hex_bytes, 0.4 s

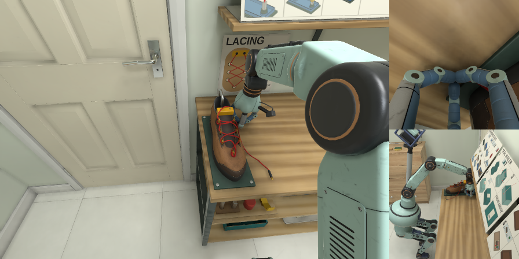R 182 474 495, -4 100 3, -98 -3 -21, 3, tips 0 -5 135, 7 5 135, -13 7 133. Base. Head -5 46. Camera 1305, 0 72 70, 100 0 0

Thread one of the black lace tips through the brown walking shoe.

8057F07CE800800800FFF800800800800800800800800800800800800800800
